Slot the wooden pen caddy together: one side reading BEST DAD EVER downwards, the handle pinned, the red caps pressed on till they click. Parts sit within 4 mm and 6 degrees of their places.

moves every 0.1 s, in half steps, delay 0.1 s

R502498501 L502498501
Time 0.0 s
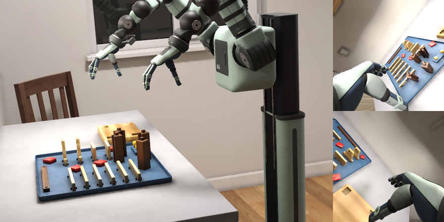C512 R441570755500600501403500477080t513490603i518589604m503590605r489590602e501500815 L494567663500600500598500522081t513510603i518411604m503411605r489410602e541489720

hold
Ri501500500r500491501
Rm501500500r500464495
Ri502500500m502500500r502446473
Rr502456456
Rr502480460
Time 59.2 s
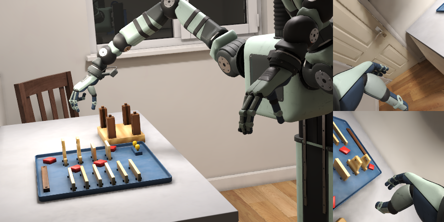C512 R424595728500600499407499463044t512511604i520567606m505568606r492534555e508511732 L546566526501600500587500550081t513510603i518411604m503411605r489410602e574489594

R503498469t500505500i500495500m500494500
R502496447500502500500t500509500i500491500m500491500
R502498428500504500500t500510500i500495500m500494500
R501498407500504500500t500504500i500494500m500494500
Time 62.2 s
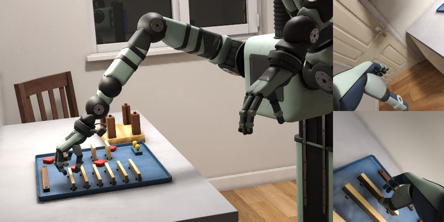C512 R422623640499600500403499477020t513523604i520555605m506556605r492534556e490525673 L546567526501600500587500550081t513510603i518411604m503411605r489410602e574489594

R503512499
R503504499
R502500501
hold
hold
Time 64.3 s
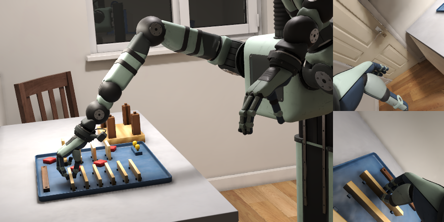C512 R422625640499600500403499476004t512531605i518548606m503548607r492534556e489527673 L546567526501600500587500550081t513510603i518411604m503411605r489410602e574489594

hold
R501488503
R501472506
R503452514
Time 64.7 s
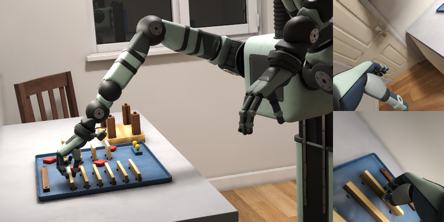C512 R422623640499600500403499476004t512532605i518549606m503548607r492534556e490525674 L546567526501600500587500550081t513510603i518411604m503411605r489410602e574489594

R506438529
R509432557499500502500
R512434584
R513444597
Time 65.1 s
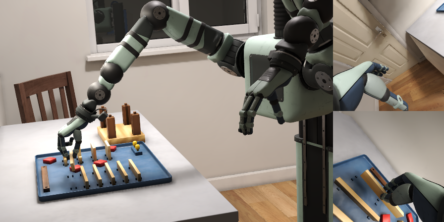C512 R424609652498600500403498476004t513532605i518549606m503548607r492534556e494512684 L546567526501600500587500550081t513510603i518411604m503411605r489410602e574489594

R512454606501498503500
R515460613
R515466613e529476590
R515470613499500502500e529484590
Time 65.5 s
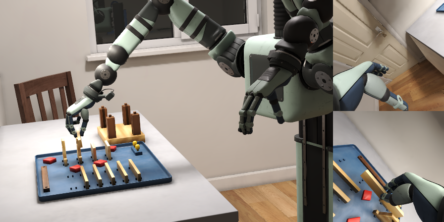C512 R427600676497600500403497475004t513532605i518549606m503548607r492534556e501504703 L546567526501600500587500550081t513510603i518411604m503411605r489410602e574489594

R516474615
R517476614
R518480616499498502500
R517484614e529492537
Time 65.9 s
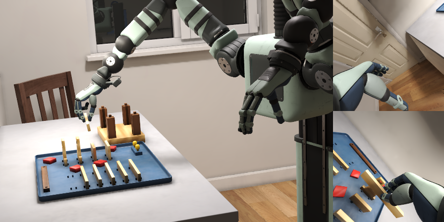C512 R431595701496600498403496474004t513532605i518549606m503548607r492534556e509502722 L546567526501600500587500550081t513510603i518411604m503411605r489410602e574489594

R516486615e516488500
R516484615501500503500e504492490
R517488614e491504495
R517494614e480518502
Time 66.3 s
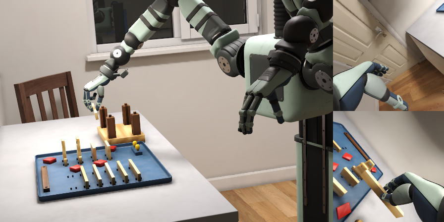C512 R434593727495600498404494474004t513532605i518549606m503548607r492534556e511501722 L546567526501600500587500550081t513510603i518411604m503411605r489410602e574489594

R518498612499498502500e473530509
R517502602e480534525
R515508587e487536537
R513514567e487536532
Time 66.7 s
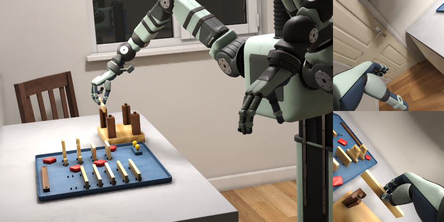C512 R438594750494600497404494473004t513532605i518549606m503548607r492534556e507508727 L546567526501600500587500550081t513510603i518411604m503411605r489410602e574489594

R510518548501500503500e490532527
R507518528
R504516509
R503510499
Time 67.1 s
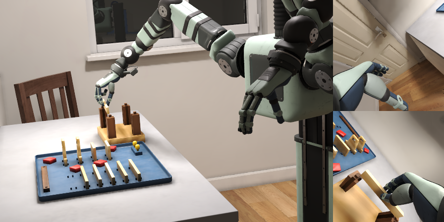C512 R439599757493600497404493473004t513532605i518549606m503548607r492534556e506513731 L546567526501600500587500550081t513510603i518411604m503411605r489410602e574489594

hold
hold
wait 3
R502496497
hold
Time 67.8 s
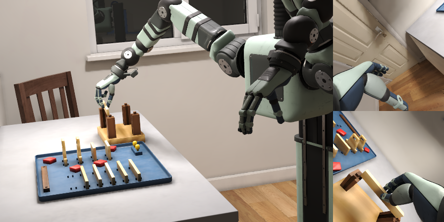C512 R439599757493600497404493473004t513532605i518549606m503548607r492534556e506513731 L546567526501600500587500550081t513510603i518411604m503411605r489410602e574489594

hold
hold
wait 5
R506500506496494507500
R508502510493488515500e505524531
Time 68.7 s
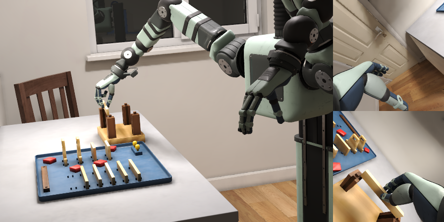C512 R439599756492600497404492473004t513532605i518549606m503548607r492534556e506514733 L546567526501600500587500550081t513510603i518411604m503411605r489410602e574489594

R509504508e498520518
R505504503498498503500e492512502
R501504498
R499504497
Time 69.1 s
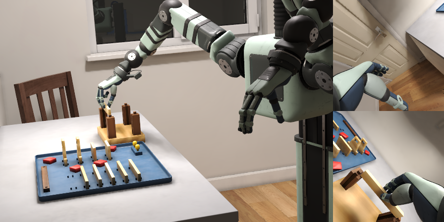C512 R439600758486599494406485469004t513532605i518549606m503548607r492534556e505517735 L546566526501600500587500550081t513510603i518411604m503411605r489410602e574489594

R501504498
R504504500
R504504500
hold
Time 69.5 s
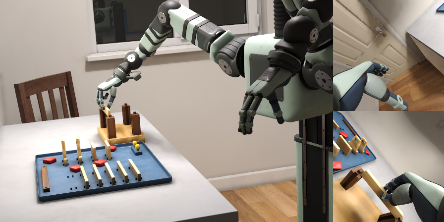C512 R439602758486599494406485469004t513532605i518549606m503548607r492534556e505518735 L546567526501600500587500550081t513510603i518411604m503411605r489410602e574489594

hold
hold
hold
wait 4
R502508501
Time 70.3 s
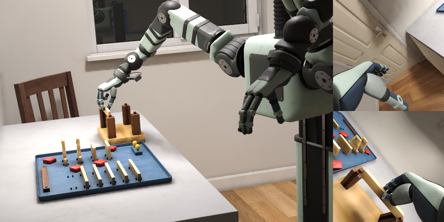C512 R439602758487599494406485469004t513532605i518549606m503548607r492534556e505518735 L546567526501600500587500550081t513510603i518411604m503411605r489410602e574489594

R502518501498500499500
R502532501
R502542501
R502546501
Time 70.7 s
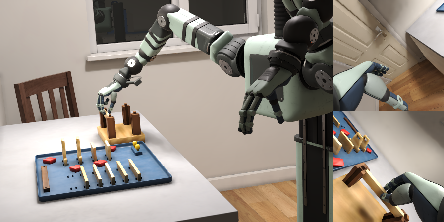C512 R439609758487599493406486469004t513532605i518549606m503548607r492534556e504523738 L546567526501600500587500550081t513510603i518411604m503411605r489410602e574489594

R503546499
R501540498
R501530498
R503520499
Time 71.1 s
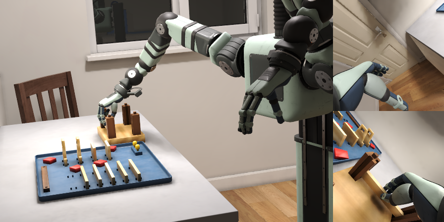C512 R439618758487599493406486469004t513532605i518549606m503548607r492534556e503529740 L546567526501600500587500550081t513510603i518411604m503411605r489410602e574489594

R503512499
R503504499
hold
hold
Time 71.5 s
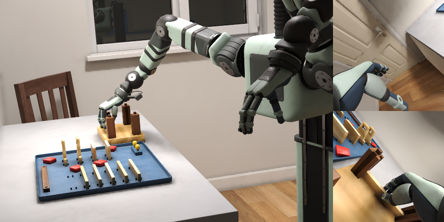C512 R439620758487599493406485469004t513532605i518549606m503548607r492534556e502530741 L546567526501600500587500550081t513510603i518411604m503411605r489410602e574489594

Rt498493500i500505501m500505500
Rt499493499i500504500
Rt500495498i500504500
Rt499491499i500504500m500505500
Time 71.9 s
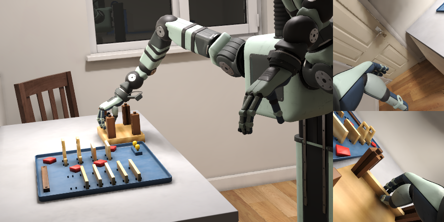C512 R439620758487599493406486469013t512527604i518553606m503553606r492534556e502530741 L546567526501600500587500550081t513510603i518411604m503411605r489410602e574489594

Rt498494500i500504500m500504499
Rt498496501m501503499
Rt499500501i500502500
Ri500501499
hold
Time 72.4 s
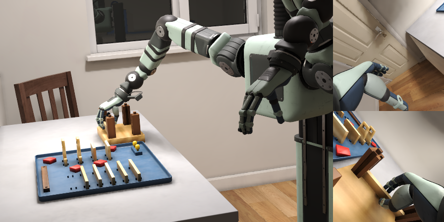C512 R439620758487599493406486469022t510522604i518557607m503556606r492534556e502530741 L546567526501600500587500550081t513510603i518411604m503411605r489410602e574489594

Ri500500499
hold
hold
R503486499t503501500i502499500m502499500
R504470498
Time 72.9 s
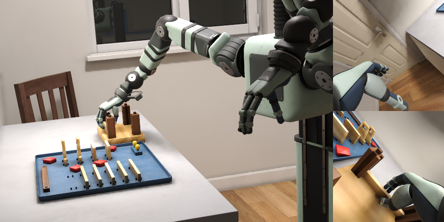C512 R439620758487599493406486469022t510522604i518557605m504556605r492534556e502529740 L546567526501600500587500550081t513510603i518411604m503411605r489410602e574489594

R504448490t502501500
R503428480
R499418455501500498500
R498422426502502497500
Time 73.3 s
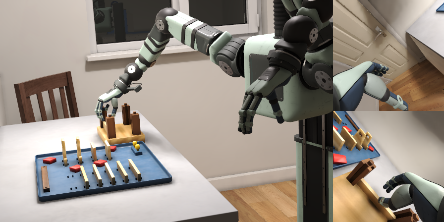C512 R439608755487599493406486469020t513523604i520556605m505556605r492534556e503518733 L546567526501600500587500550081t513510603i518411604m503411605r489410602e574489594

R497438405502502497500
R495456389502502497500
R496476385502502497500
R495486382500502496500
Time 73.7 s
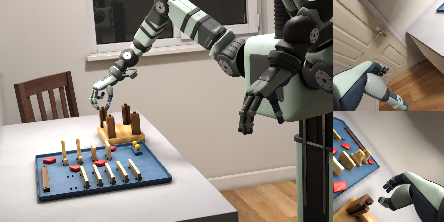C512 R437595733489599495405488470020t513523604i520556605m505556605r492534556e503504713 L546567526501600500587500550081t513510603i518411604m503411605r489410602e574489594

R495496382500502496500
R496502380502502497500
R497508379502502497500
R497512379500502496500
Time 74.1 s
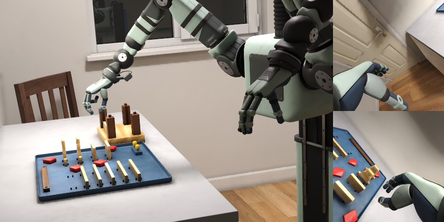C512 R435595707493600497404492472020t513523604i520556605m505556605r492534556e503501693 L546567526501600500587500550081t513510603i518411604m503411605r489410602e574489594

R498518381500502496500
R497520383502502497500
R497524383502502497500
R497528386502502497500
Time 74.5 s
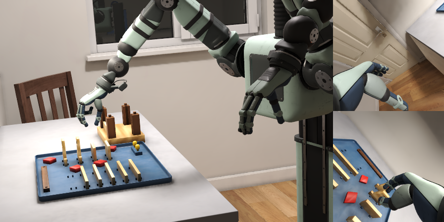C512 R434600680496600498404495473020t513523604i520556605m505556605r492534556e505503673 L546567526501600500587500550081t513510603i518411604m503411605r489410602e574489594

R498532389502502497500
R499536391500502496500
R499538403500502496500
R498538415501502498500
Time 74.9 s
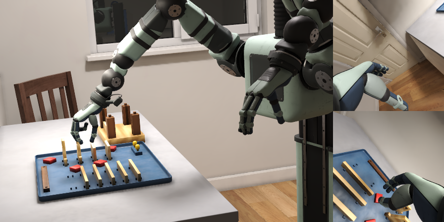C512 R433607655499600499403499475020t513523604i520556605m505556605r492534556e506511659 L546567526501600500587500550081t513510603i518411604m503411605r489410602e574489594

R500536434501502498500
R500534453
R500530477
R501522494
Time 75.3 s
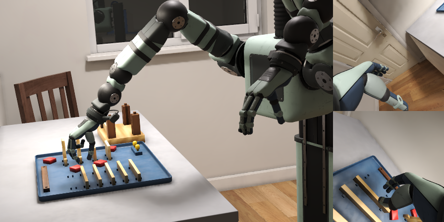C512 R432615642500600500403500476020t513523604i520556605m505556605r492534556e505518653 L546567526501600500587500550081t513510603i518411604m503411605r489410602e574489594

R502510501
hold
hold
hold
hold
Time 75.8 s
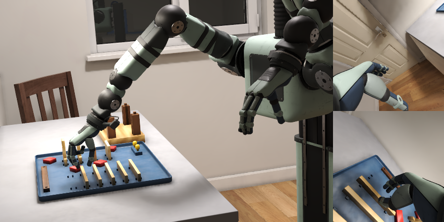C512 R432618642500600500403500476020t513523604i520556605m505556605r492534556e505519653 L546567526501600500587500550081t513510603i518411604m503411605r489410602e574489594

R501500503
R500500504
hold
hold
hold
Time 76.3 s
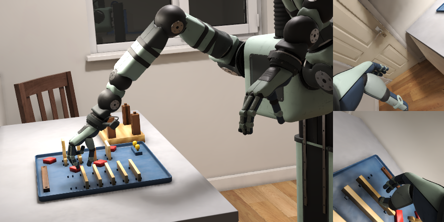C512 R432618642500600500403500476020t513523604i520556605m505556605r492534556e504519653 L546567526501600500587500550081t513510603i518411604m503411605r489410602e574489594

R500508504
R497518505501500503500
R498526503
R502530501
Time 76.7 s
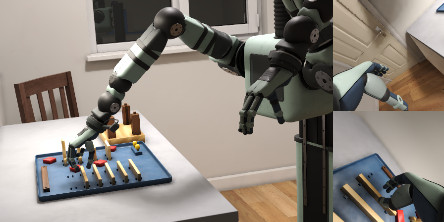C512 R431621643499600500403499476020t513523604i520556605m505556605r492534556e503521652 L546567526501600500587500550081t513510603i518411604m503411605r489410602e574489594

R502522501
R502514501
hold
hold
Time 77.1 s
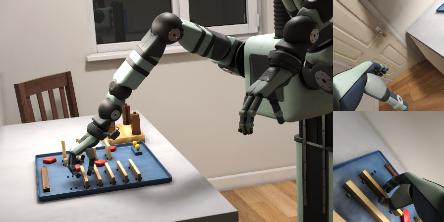C512 R431625643499600500403499476020t513523604i520556605m505556605r492534556e502524652 L546567526501600500587500550081t513510603i518411604m503411605r489410602e574489594

hold
Rt501509500i498496500m498495500
hold
Rt501508500i499496500m498495501
Rt500504500i500496500m499495500
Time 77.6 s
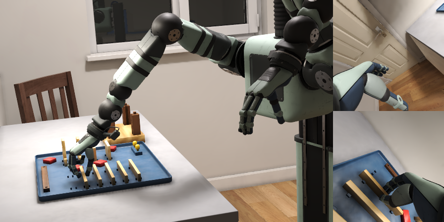C512 R431625643499600500403499476009t514531605i518552605m504551606r492534556e502524652 L546567526501600500587500550081t513510603i518411604m503411605r489410602e574489594

Rt500504500i500496500m500494500
Rt499506499i500496500m500494499
Rt499509498i499496500m500493498
Rt499510497i499496500
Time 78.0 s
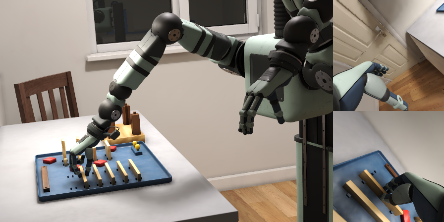C512 R431625642499600500403499476005t513531605i518549606m503549607r492534556e502524652 L546567526501600500587500550081t513510603i518411604m503411605r489410602e574489594

Rt499508497
Rt498507497i499494498
hold
hold
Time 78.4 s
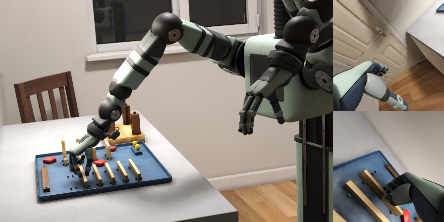C512 R431625642499600500403499476005t512530605i517548606m502548607r492534556e502524652 L546567526501600500587500550081t513510603i518411604m503411605r489410602e574489594

R503488502
R502472504
R502452513
R504438528
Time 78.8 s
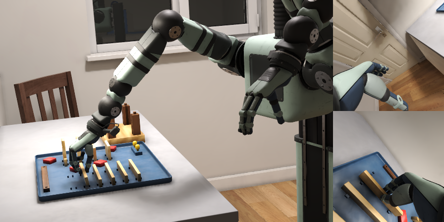C512 R431620644499600500403499476005t511529605i517547606m502547607r492534556e503520653 L546567526501600500587500550081t513510603i518411604m503411605r489410602e574489594

R503434556501500503500e516454524
R504434582500500504500e510454537
R506442597498500503500e502456550
R507452607498500503500
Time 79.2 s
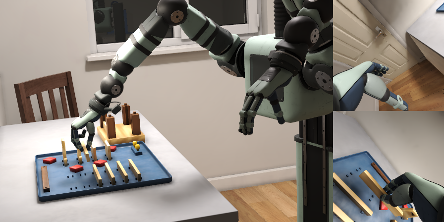C512 R432606660496600500403497476005t511530605i517547606m502547607r492534556e506509661 L546567526501600500587500550081t513510603i518411604m503411605r489410602e574489594

R506462612498500503500
R506466612500498504500
R506470612500498504500
R506474612498500503500
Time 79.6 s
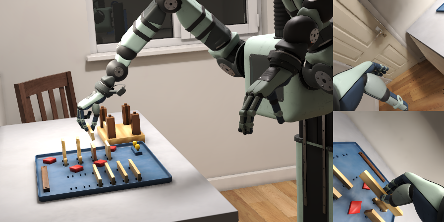C512 R434598684493600499403493475005t511530605i517547606m502547607r492534556e505502677 L546567526501600500587500550081t513510603i518411604m503411605r489410602e574489594

R509476616498500503500
R509478616500500504500
R509482616500500504500
R508484617499500506500
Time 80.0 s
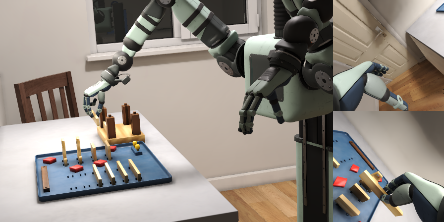C512 R436594710491600498404490475005t511530605i517547606m502547607r492534556e504500696 L546567526501600500587500550081t513510603i518411604m503411605r489410602e574489594

R507488615499498506500
R509492616
R510494614500500504500
R509496608500500504500
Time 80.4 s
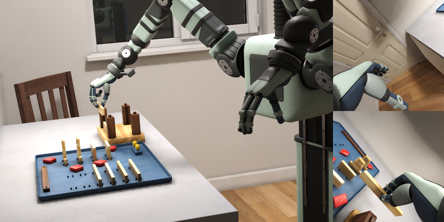C512 R437593735487599496404487474005t511530605i517547606m502547607r492534556e505503716 L546567526501600500587500550081t513510603i518411604m503411605r489410602e574489594

R508502601500500504500
R509506588
R507512565499500502500
R506518548499500502500
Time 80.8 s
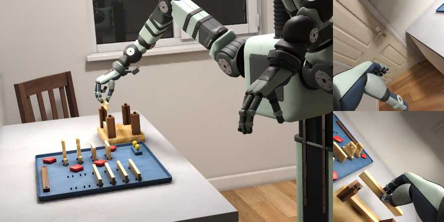C512 R439595755485599495405485474005t511530605i517547606m502547607r492534556e507511730 L546567526501600500587500550081t513510603i518411604m503411605r489410602e574489594

R502518527501500503500
R502516508
R503510499
hold
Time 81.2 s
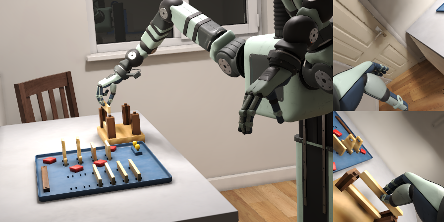C512 R439599758484599496405484474005t511530605i517547606m502547607r492534556e507514734 L546567526501600500587500550081t513510603i518411604m503411605r489410602e574489594

hold
hold
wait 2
R504496498
hold
